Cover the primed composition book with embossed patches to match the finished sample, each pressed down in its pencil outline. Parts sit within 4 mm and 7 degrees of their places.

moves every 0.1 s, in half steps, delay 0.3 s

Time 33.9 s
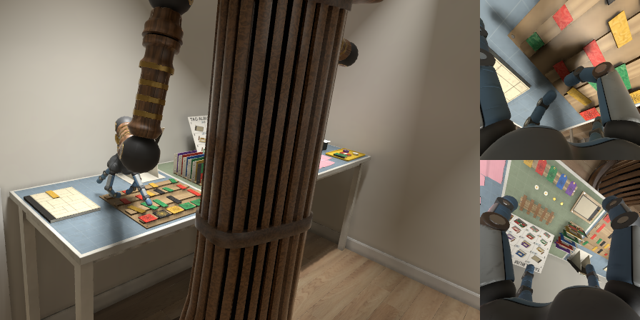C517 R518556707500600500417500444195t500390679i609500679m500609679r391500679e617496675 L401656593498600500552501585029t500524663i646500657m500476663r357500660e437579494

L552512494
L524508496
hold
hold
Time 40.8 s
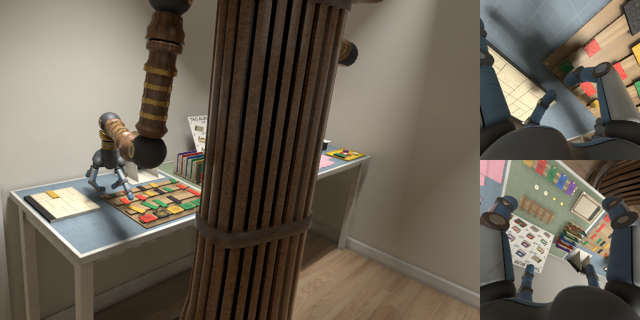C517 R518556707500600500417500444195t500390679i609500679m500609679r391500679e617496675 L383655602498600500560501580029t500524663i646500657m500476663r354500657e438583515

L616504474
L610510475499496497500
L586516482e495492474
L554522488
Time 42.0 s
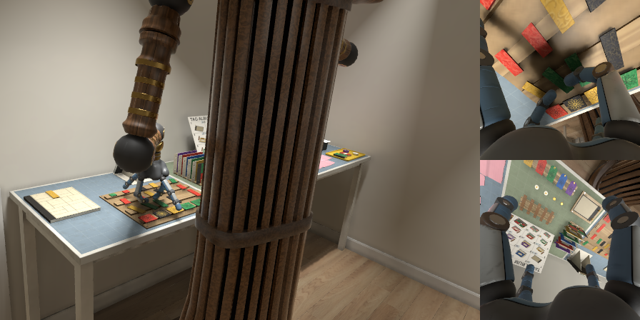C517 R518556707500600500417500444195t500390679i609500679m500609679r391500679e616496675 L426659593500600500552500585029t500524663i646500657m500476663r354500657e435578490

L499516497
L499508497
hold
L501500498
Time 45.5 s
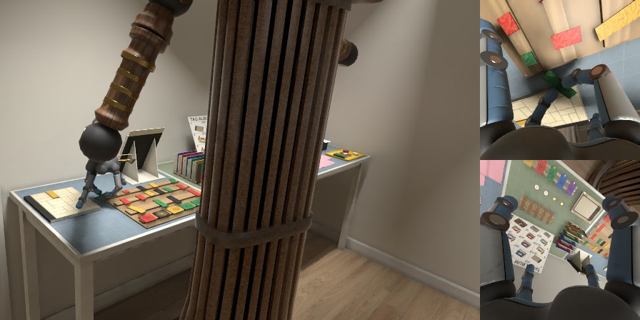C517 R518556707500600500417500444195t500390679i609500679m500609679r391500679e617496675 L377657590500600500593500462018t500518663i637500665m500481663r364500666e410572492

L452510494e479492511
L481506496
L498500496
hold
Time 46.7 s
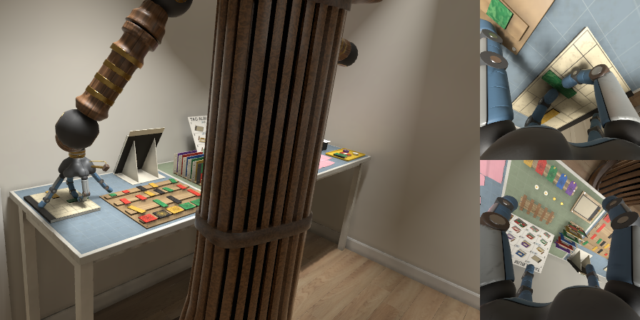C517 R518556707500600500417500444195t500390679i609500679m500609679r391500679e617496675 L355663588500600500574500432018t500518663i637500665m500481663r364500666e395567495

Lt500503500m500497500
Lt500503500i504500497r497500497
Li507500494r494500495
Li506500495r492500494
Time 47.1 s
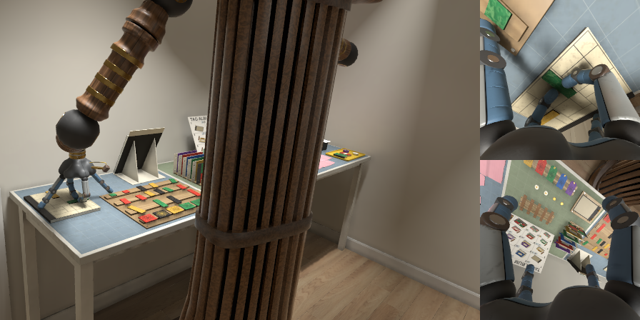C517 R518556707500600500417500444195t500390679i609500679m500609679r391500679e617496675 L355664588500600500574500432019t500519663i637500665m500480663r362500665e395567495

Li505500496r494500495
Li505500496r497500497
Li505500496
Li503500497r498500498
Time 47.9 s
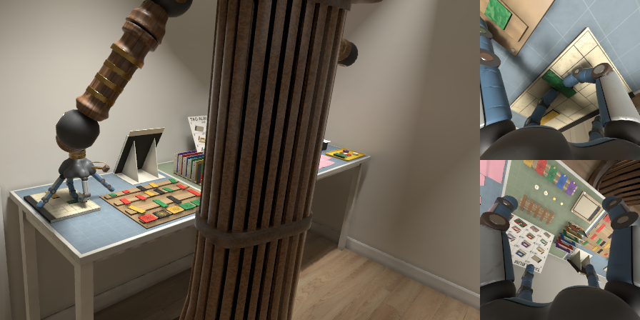C517 R518556707500600500417500444195t500390679i609500679m500609679r391500679e617496675 L355664588500600500574500432025t500522663i644500659m500478663r358500661e395567495

L501492498t500495500m500506500
L501498498t500495500m500506500
L501504498t500499500m500502499
L501510498t500499499i498500502m500502498r497500497
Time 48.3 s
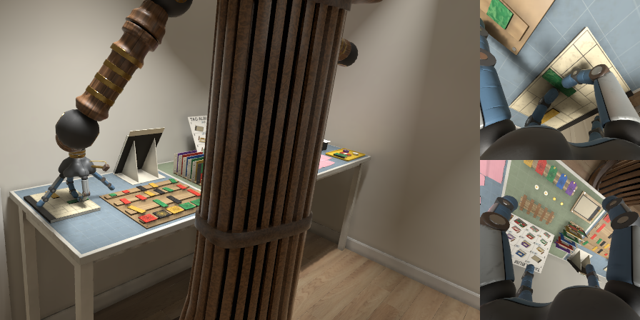C517 R518556707500600500417500444195t500390679i609500679m500609679r391500679e617496675 L355662588500600500574500432017t500518663i646500657m500482663r358500661e395567495

L501512498t500498500i500499500m500502500r496500496
L499508497t500499500i499500501m500502500r497500497
Li498500502
Li497500502r497500497
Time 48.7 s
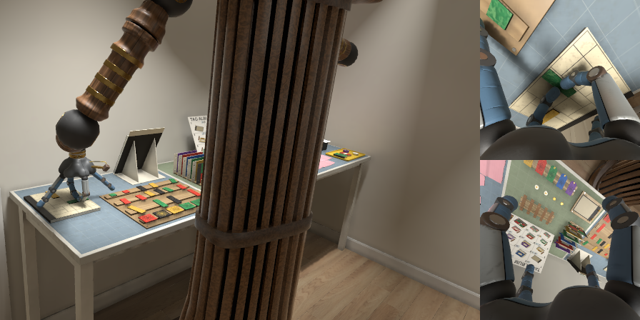C517 R518556707500600500417500444195t500390679i609500679m500609679r391500679e617496675 L355663588500600500574500432009t500515663i646500658m500486662r358500661e395567495

Li498500502r497500497
hold
Lt500500501i499500501
Li500501500
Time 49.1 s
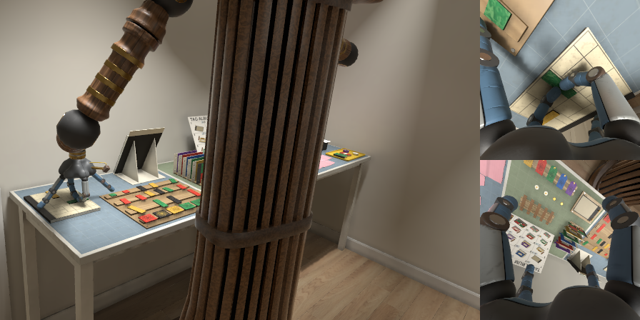C517 R518556707500600500417500444195t500390679i609500679m500609679r391500679e617496675 L355664588500600500574500432005t500513662i643500660m500489662r360500663e395567496

L503502499
L514490504500498500500t500503501i502500498m500496501
L532474510501494498500t500508501i502500498m500491501r495500496
L559468519500472500500t500511501i503500497m500488501
L583472529500450500500t500509500r495500496e562534516
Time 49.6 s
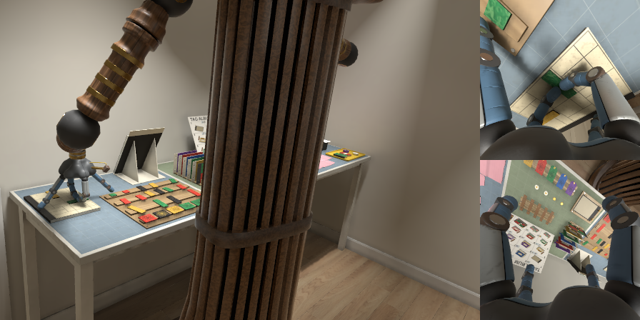C517 R518556707500600500417500444195t500390679i609500679m500609679r391500679e617496675 L355664588500600500574500432004t500512662i643500660m500489662r361500664e395567496

L584480532500436500500r495500495e573538525
L572486527500428500500e578536530
L563492524498426499500r497500497e575532534
L558494521498426499500r497500497e567526533
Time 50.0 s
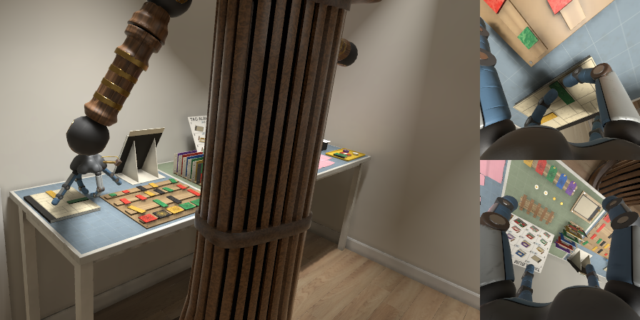C517 R517556707500600500417500444195t500390679i609500679m500609679r391500679e617496675 L367658593500600501586500449025t500523663i645500658m500478663r357500661e404571496

L556496520500426500500r497500497e558520528
L558498521500426500500e548516524
L562498521498426499500r497500497e540512522
L567498524498428499500r497500497e534510521
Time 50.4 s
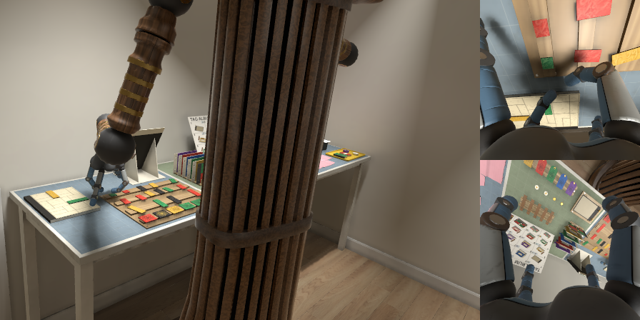C517 R518556707500600500417500444195t500390679i609500679m500609679r391500679e617496675 L382656599500600500600500503029t500525663i646500657m500476663r358500661e420578501

L579502529500432500500r497500497e530508520
L586506531500442500500r497500497e525506520
L573512525501466498500r494500494
L551514519501488498500
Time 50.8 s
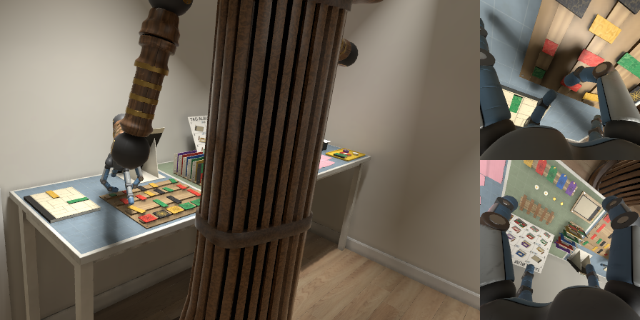C517 R518556707500600500417500444195t500390679i609500679m500609679r391500679e617496675 L396656604500600500582500557029t500525663i646500657m500476663r360500663e429581505

L525510508
hold
hold
hold
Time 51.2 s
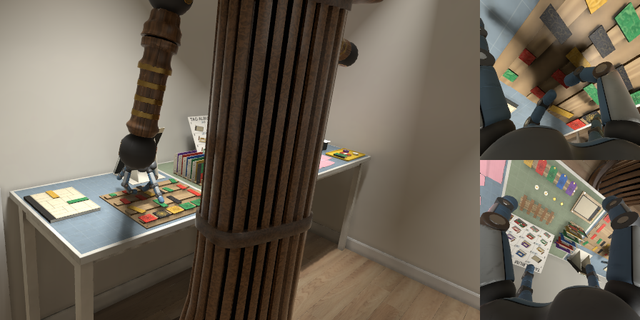C517 R518557707500600500417500444195t500390679i609500679m500609679r391500679e616496675 L411658610500600500562500578029t500525663i646500657m500476663r361500663e433581508

L499514497
L499526497
L499522497
L499514497
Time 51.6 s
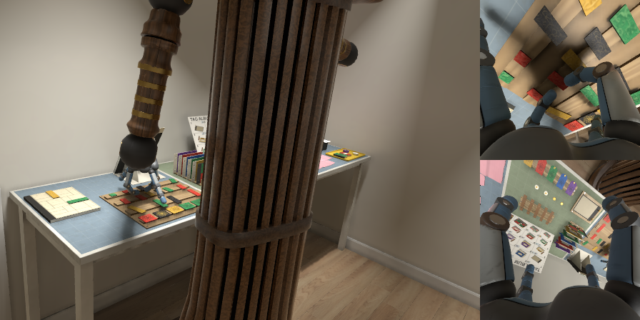C517 R518556707500600500417500444195t500390679i609500679m500609679r391500679e616496675 L412659611500600500562500578029t500525663i646500657m500476663r360500663e433582508

L499506497
hold
Lt500497500m500503500
Lt500492500m500506500
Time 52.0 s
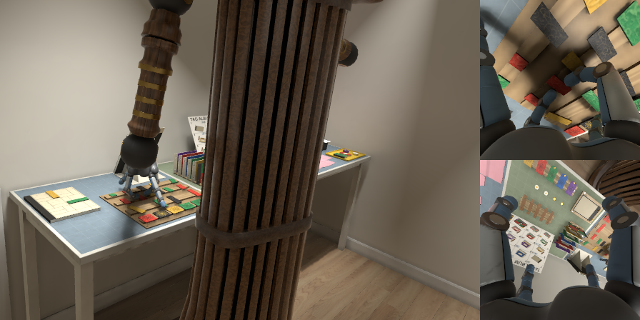C517 R518556707500600500417500444195t500390679i609500679m500609679r391500679e616496675 L412663611500600500563500578029t500525663i646500657m500476663r360500663e434582509

Lt500490500
Lt500495500m500506499
Lm500503499
Li498500502m500503498r495500496
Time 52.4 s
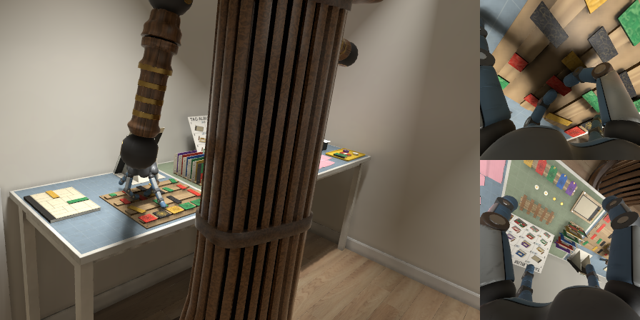C517 R518556707500600500417500444195t500390679i609500679m500609679r391500679e616496675 L412664611500600500563500578024t500521663i646500657m500478663r360500663e434582509

Lt500499498i496500504r496500497
Li495500505r497500498
hold
Li499500501r501500501
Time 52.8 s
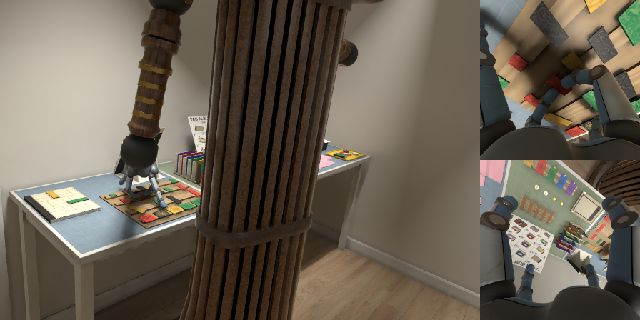C517 R518556707500600500417500444195t500390679i609500679m500609679r391500679e616496675 L412664611500600500563500578018t500518664i646500658m500481664r359500662e434582509

hold
L498498496
L488486493
L469476489
L440472480e494500499
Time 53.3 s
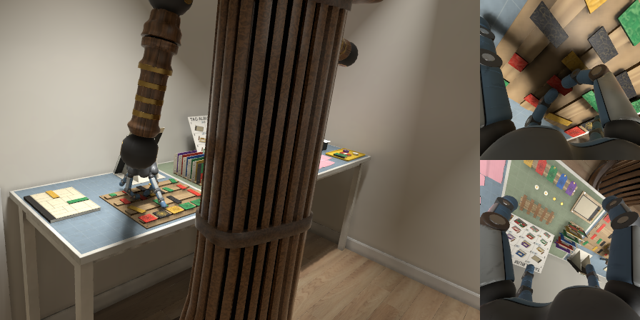C517 R518556707500600500417500444195t500390679i609500679m500609679r391500679e616496675 L412664611500600500563500578018t500518663i642500661m500481664r358500662e434582509

L410476471e495500501
L393484464500502500500e499502509
L387488463500504500500e505502519
L384492463500504500500e507504532
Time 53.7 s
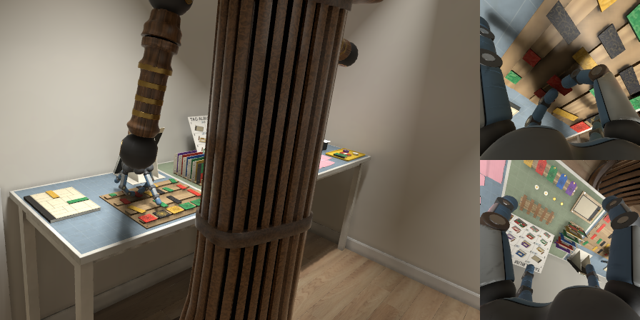C517 R518557707500600500417500444195t500390679i609500679m500609679r391500679e616496675 L405659608500600501563500578018t500518663i642500661m500481664r358500661e433581507

L388496465499504502500e512506547
L398500467501504503500
L410502472501502503500
L416502473500502504500
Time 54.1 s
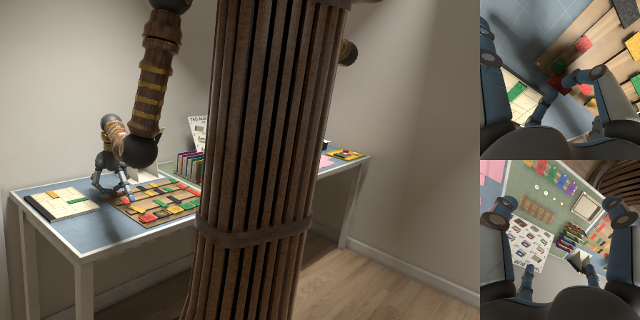C517 R518556707500600500417500444195t500390679i609500679m500609679r391500679e617496675 L380657601501600501565499576018t500518663i642500661m500481664r358500661e433582511

L427504477498502503500
L433506479
L439508482e512484612
L446510481e496482584
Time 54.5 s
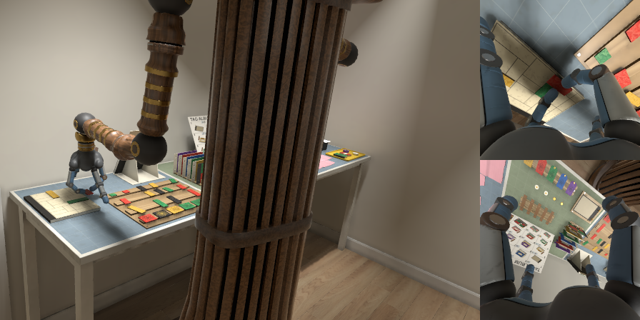C517 R518556707500600500417500444195t500390679i609500679m500609679r391500679e617496675 L359657594501600501567498575018t500518663i642500661m500481664r358500661e438583526

L459510487
L476504493
hold
L498498499
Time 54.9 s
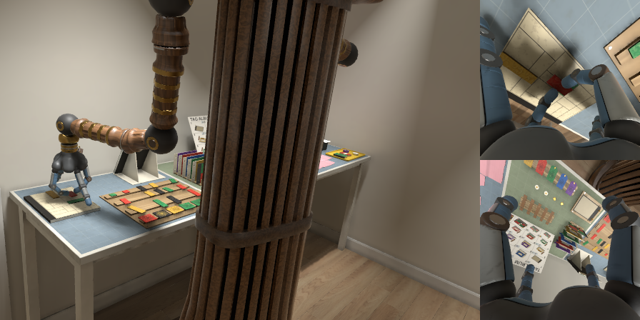C517 R518557707500600500417500444195t500390679i609500679m500609679r391500679e617496675 L346659590502600501567498574018t500518663i642500661m500481664r358500661e441580550

hold
L500502500
L498512499
L497520498502502501500
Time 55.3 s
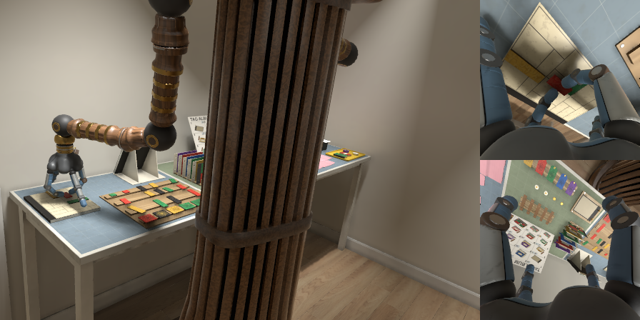C517 R518556707500600500417500444195t500390679i609500679m500609679r391500679e617496675 L343660589500600500567500574018t500518663i642500661m500481664r358500661e440579552

L499518497
L499510497500500500500t500499500
Lt500499500m500501500
L501500498t500501500m500499500
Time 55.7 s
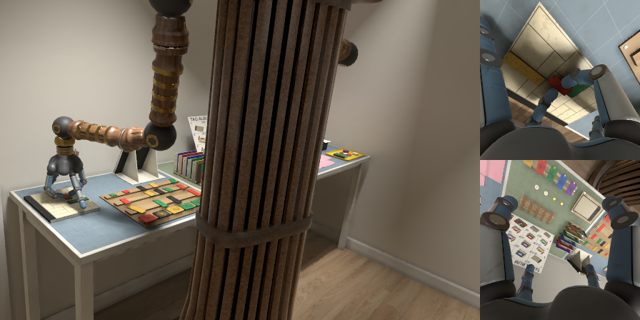C517 R518557707500600500417500444195t500390679i609500679m500609679r391500679e617496675 L343662590500600500567500574018t500518663i642500661m500481664r358500661e440579553

Lt500502500m500498500
Lt500503500m500497500
Lt500504500i502500499m500497500r498500498
Li502500498m500498499r497500497
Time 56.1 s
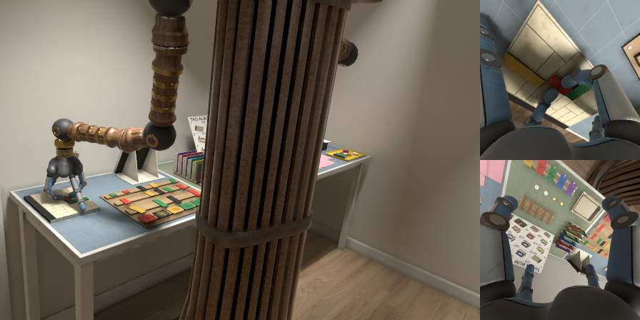C517 R518556707500600500417500444195t500390679i609500679m500609679r391500679e617496675 L343664590500600500567500574018t500518663i642500661m500481664r358500661e439579553

Li503500497r497500497
Lr495500496
Li504500496
hold
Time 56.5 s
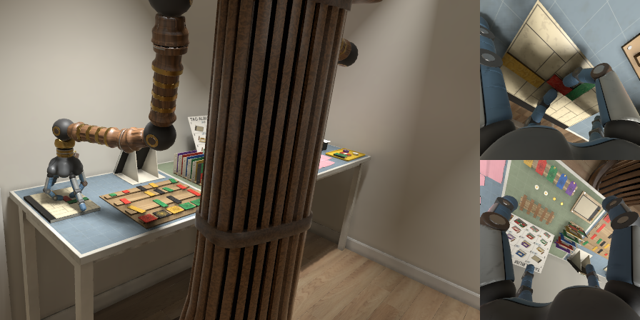C517 R518556707500600500417500444195t500390679i609500679m500609679r391500679e617496675 L343664590500600500567500574025t500522663i643500661m500478663r358500662e439579553

hold
L499492497t500496500m500503500
L499488497t500495500m500505500
L501492498t500495500
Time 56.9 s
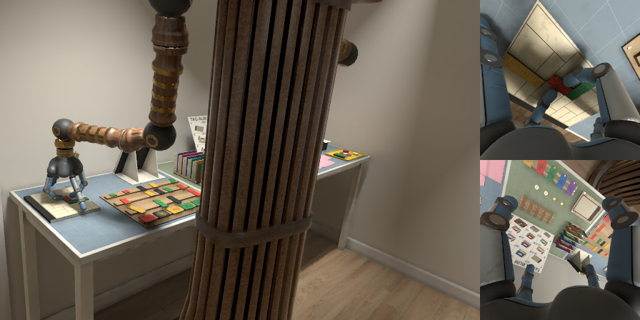C517 R518556707500600500417500444195t500390679i609500679m500609679r391500679e617496675 L343664590500600500567500574026t500523663i642500661m500477663r354500658e439579553

Lt500495500m500505500
L499504497t500495500m500505500
L499510497t500495500m500505500
L499512497t500499499i504500497m500501499r501500501
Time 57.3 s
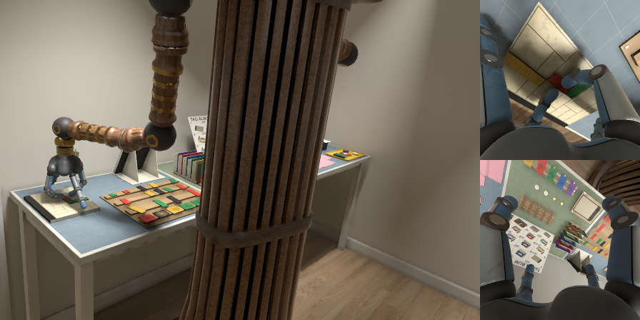C517 R518556707500600500417500444195t500390679i609500679m500609679r391500679e617496675 L343662590500600500567500574017t500517663i642500661m500482663r354500657e440579552

L499508497t500499499i503500498m500501499r502500502
L501506498i503500497m500501500r501500501
Li500500499r501500501
Lr501500501
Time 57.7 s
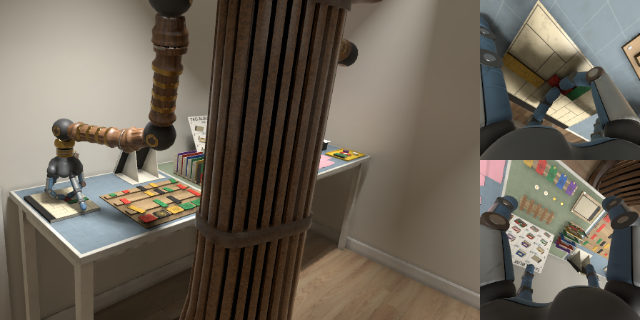C517 R518556707500600500417500444195t500390679i609500679m500609679r391500679e617496675 L343664590500600500567500574007t500513662i644500660m500486662r354500657e439579553

Li501500499
hold
hold
L513490505t500501501i505500496m501498501
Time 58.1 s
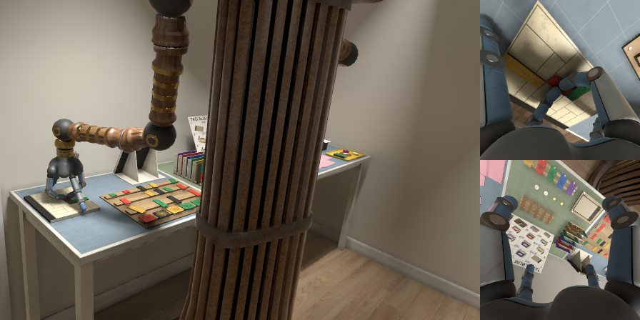C517 R518556707500600500417500444195t500390679i609500679m500609679r391500679e617496675 L343664590500600500567500574005t500512661i640500663m500488661r355500659e439579553

L529476518t500506501m501494501
L555470540t500510501i505500496m500490501r499500499e511514446
L582472558t500511501m500490501e502516422
L598478566
L604486572t500503500i502500498r498500498
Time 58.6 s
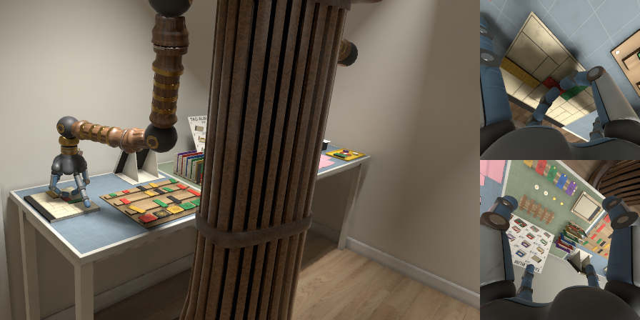C517 R518557707500600500417500444195t500390679i609500679m500609679r391500679e617496675 L347661593499600500567500574011t500515662i644500660m500485662r356500659e441580550

L605492574
L604494576
L602496575r497500497
L602498575
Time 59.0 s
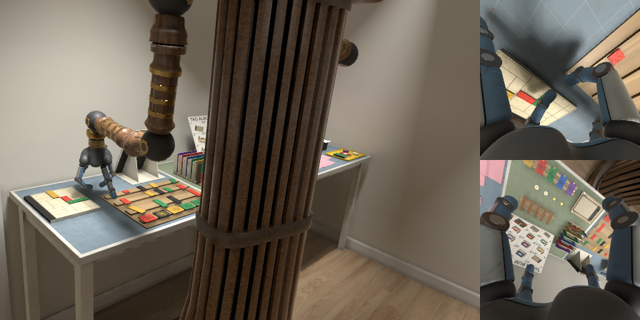C517 R518556706500600500417500444195t500390679i609500679m500609679r391500679e617496675 L369656609499600500567501574029t500524663i644500659m500476663r356500660e441583534

L601502572
L593506567
L571510549
L544512531
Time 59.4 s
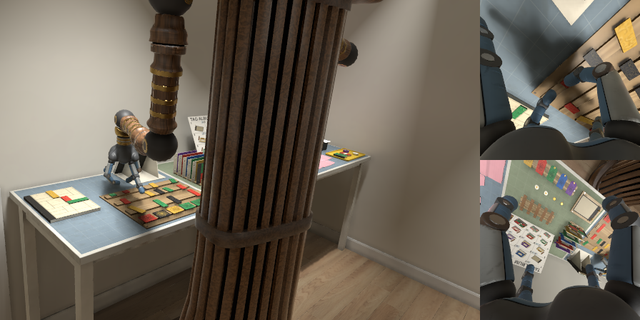C517 R518557707500600500417500444195t500390679i609500679m500609679r391500679e617496675 L391656626499600500567501574029t500524663i644500659m500476663r357500660e444583535

L521510512
hold
hold
L499498497
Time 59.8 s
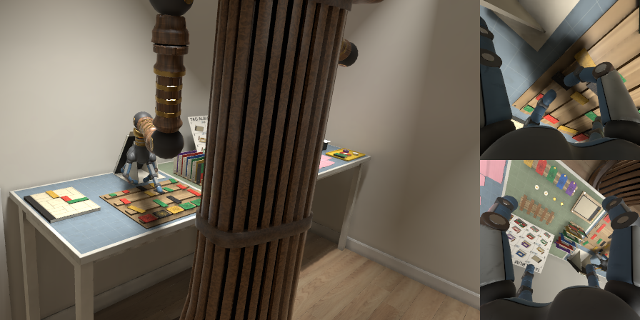C517 R518557707500600500417500444195t500390679i609500679m500609679r391500679e616496675 L405659636500600500567501574029t500524663i644500659m500476663r357500660e447582541

L499500497
L501512498
L499524497e511498513
L498522499
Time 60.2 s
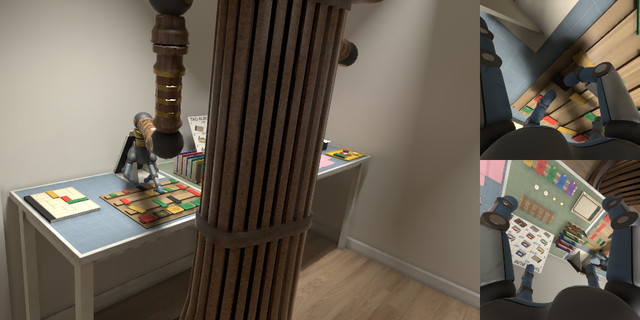C517 R518556707500600500417500444195t500390679i609500679m500609679r391500679e616496675 L405659636500600500567500574029t500524663i644500659m500476663r357500660e448582541

L501514498
L499506497
hold
hold
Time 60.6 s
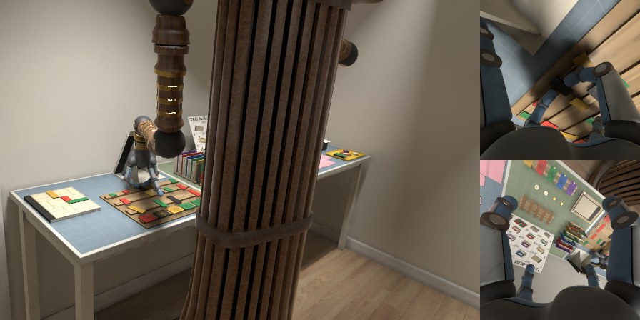C517 R518557707500600500417500444195t500390679i609500679m500609679r391500679e617496675 L405663637500600500567500574029t500524663i644500659m500476663r357500660e449582542

Lt500497500i502500498m500503500r497500497
Lt500492500m500505500
Lm500506500
Lm500506499r497500497
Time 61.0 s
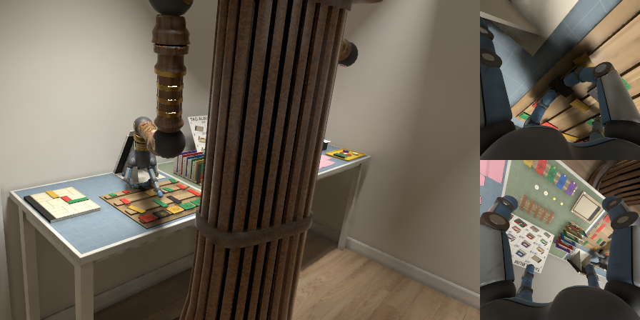C517 R518556707500600500417500444195t500390679i609500679m500609679r391500679e616496675 L405664637500600500567500574029t500524663i644500659m500476663r357500660e449582542

Lt500496500m500506499
Lt500499499i501500499m500502498r498500498
Lr499500499
Li500499500
Lr499500499
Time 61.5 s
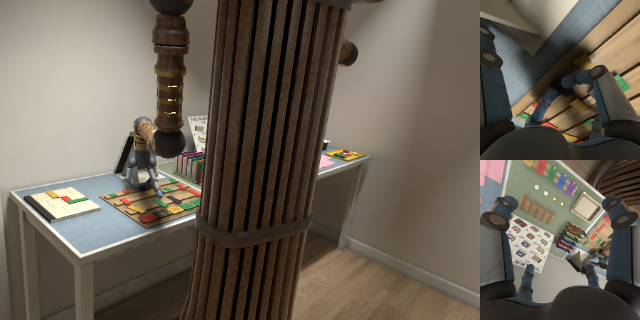C517 R518556707500600500417500444195t500390679i609500679m500609679r391500679e616496675 L405664637500600500567500574017t500517664i643500660m500481665r358500661e449582542

hold
Li500500499
L498496496
L488486488
L476476478500502500500
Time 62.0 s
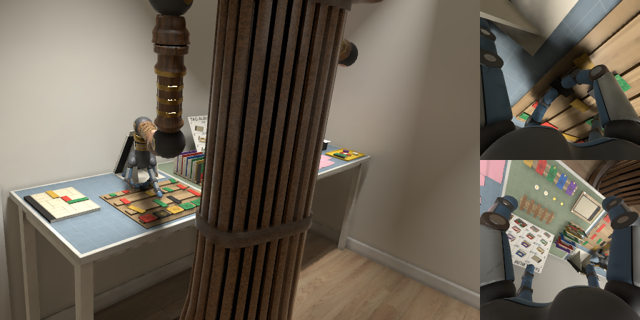C517 R518556707500600500417500444195t500390679i609500679m500609679r391500679e616496675 L405664637500600500567500574018t500518663i642500661m500480663r360500663e449582542

L448474462500518500500
L425476446500534500500
L420484443501550498500
L425490446500564500500
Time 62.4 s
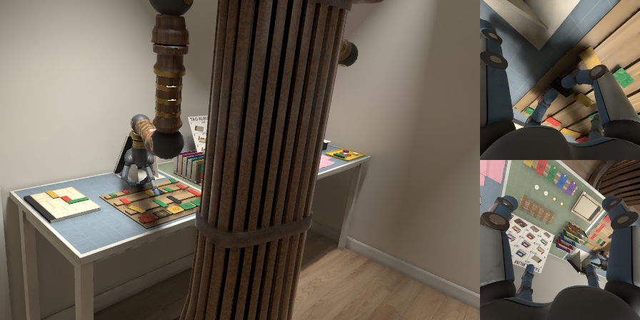C517 R518557707500600500417500444195t500390679i609500679m500609679r391500679e616496675 L401660634500600500569500572018t500518663i637500665m500480663r361500663e448582540

L433494453500568500500
L438496456500568500500
L440496460499568502500
L442498461499568502500
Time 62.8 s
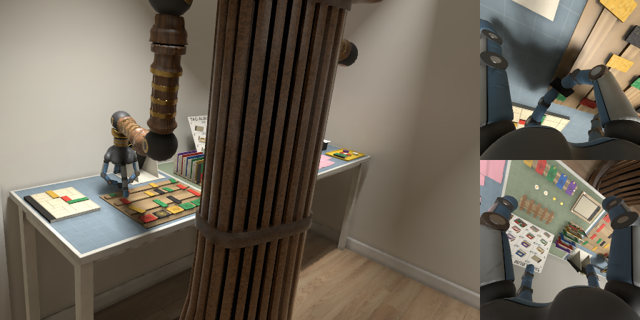C517 R518556707500600500417500444195t500390679i609500679m500609679r391500679e617496675 L384657622500600500593500537018t500518663i637500666m500480663r361500663e444583536

L439500461500568500500
L434500458502566501500
L429502455501564503500
L422504455499562502500e492492549
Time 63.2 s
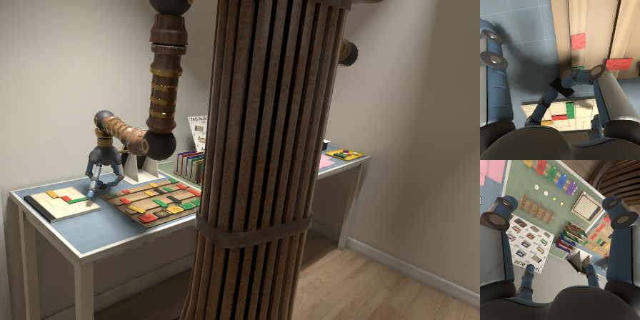C517 R518556707500600500417500444195t500390679i609500679m500609679r391500679e617496675 L371657613501600500599499486018t500518663i637500666m500480663r361500663e442582537

L414506457499548502500e485486568
L410508460499532502500
L422510474499516502500
L444510492
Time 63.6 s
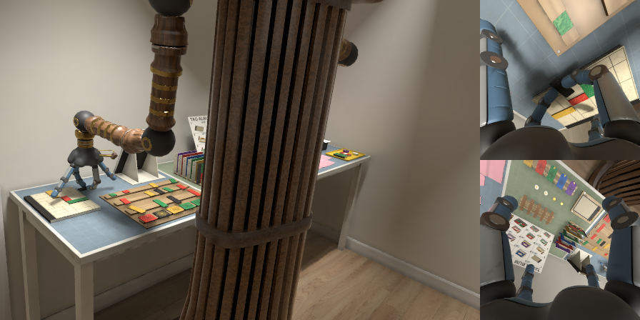C517 R518556707500600500417500444195t500390679i609500679m500609679r391500679e617496675 L354658604501600501581500441018t500518663i637500666m500480663r361500663e440581543

L471504499
L491500499500500504500
hold
hold
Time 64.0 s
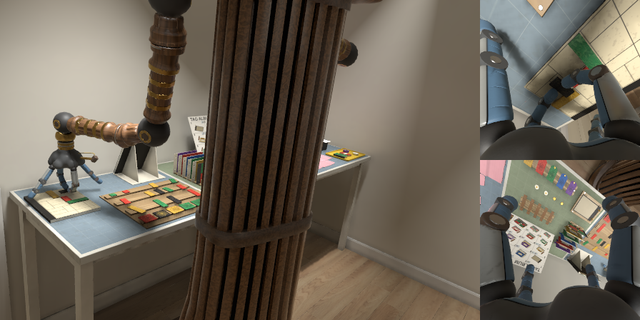C517 R518557707500600500417500444195t500390679i609500679m500609679r391500679e617496675 L339660600502600501574499433018t500518663i637500666m500480663r361500663e434577557

L501510498
L499522497
L499520497
L501510498i505500496m500501500r498500498
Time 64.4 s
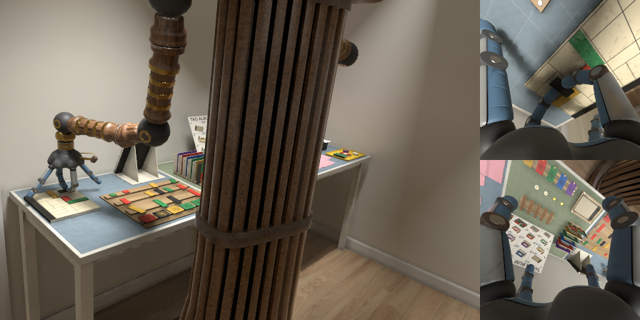C517 R518556707500600500417500444195t500390679i609500679m500609679r391500679e617496675 L339660600500600500574501433018t500518663i637500666m500480663r361500663e433577557

L501504498t500499500i502500499r499500499
Lt500501500i501500500m500499500r499500500
Lt500502500i499500501
Lt500503500m500497500
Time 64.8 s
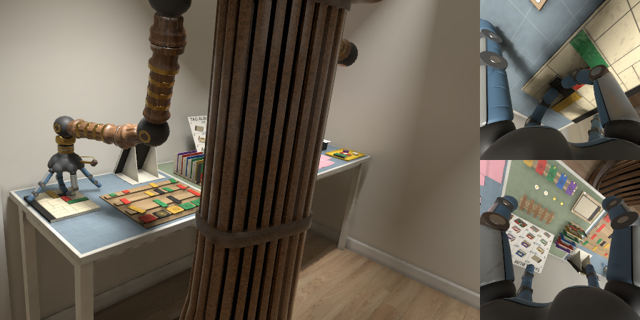C517 R518557707500600500417500444195t500390679i609500679m500609679r391500679e617496675 L339664600500600500574500433018t500518663i637500665m500480664r362500664e433577557

Lt500504500i503500497m500497500r496500497
Li506500495m500498500r495500496
Li508500494r495500496
Li506500495r497500497
